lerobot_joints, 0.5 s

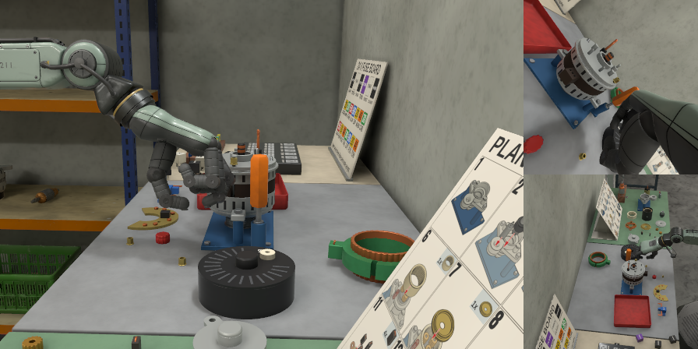R joints 32 -7 98 -8 -46 -15, 484 -271 84, -1 -33 -94, 94 -32 11, 7, tips 22 38 129, 24 75 131, 8 53 89, -13 48 80. Torso joints 817. Base. Camera 238 -950 323, 45 86 -25, 89 -46 2
{"j1.pos": 31.5, "j2.pos": -6.6, "j3.pos": 98.0, "j4.pos": -7.6, "j5.pos": -45.5, "j6.pos": -14.8, "grip.pos": 6, "thumb_x.pos": 22.1, "thumb_y.pos": 37.8, "thumb_z.pos": 128.9, "index_x.pos": 23.9, "index_y.pos": 75.3, "index_z.pos": 130.8, "middle_x.pos": 8.3, "middle_y.pos": 52.6, "middle_z.pos": 89.3, "ring_x.pos": -13.3, "ring_y.pos": 48.2, "ring_z.pos": 79.8, "t1.pos": 817.2, "forward.pos": 0.0, "left.pos": 0.0, "turn_left.pos": 0.0}

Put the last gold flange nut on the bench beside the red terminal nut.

{"j1.pos": 25.5, "j2.pos": -2.1, "j3.pos": 104.7, "j4.pos": -17.4, "j5.pos": -62.6, "j6.pos": 13.1, "grip.pos": 6, "thumb_x.pos": 22.2, "thumb_y.pos": 37.8, "thumb_z.pos": 128.9, "index_x.pos": 23.9, "index_y.pos": 75.4, "index_z.pos": 130.8, "middle_x.pos": 8.2, "middle_y.pos": 52.9, "middle_z.pos": 89.1, "ring_x.pos": -13.3, "ring_y.pos": 48.4, "ring_z.pos": 79.5, "t1.pos": 817.2, "forward.pos": 0.0, "left.pos": 0.0, "turn_left.pos": 0.0}
